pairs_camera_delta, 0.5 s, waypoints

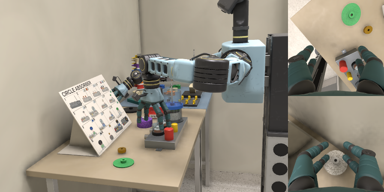R -207 32 1691, -75 64 -17, -37 -20 91, 33, tips 19 -25 131, 19 25 131, -19 25 131, -19 -25 131. L 35 97 1122, 6 97 24, -67 -14 73, 105, tips 19 60 131, 19 -61 131, -19 -60 131, -19 60 131. Base. Camera 506, -5 -97 -23

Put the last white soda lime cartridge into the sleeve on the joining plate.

R: position x=+1 y=+31 z=+5 rotation rx=+0.2 ry=-0.1 rz=+0.4 grip=+1 thumb thumb_x=+0 thumb_y=+0 thumb_z=+0 index index_x=+0 index_y=+0 index_z=+0 middle middle_x=+0 middle_y=+0 middle_z=+0 ring ring_x=+0 ring_y=+0 ring_z=+0 | L: position x=+0 y=+0 z=+0 grip=-1 thumb thumb_x=+0 thumb_y=+0 thumb_z=+0 index index_x=+0 index_y=+0 index_z=+0 middle middle_x=+0 middle_y=+0 middle_z=+0 ring ring_x=+0 ring_y=+0 ring_z=+0 | base forward=+0 left=+0 turn_left=+0.0
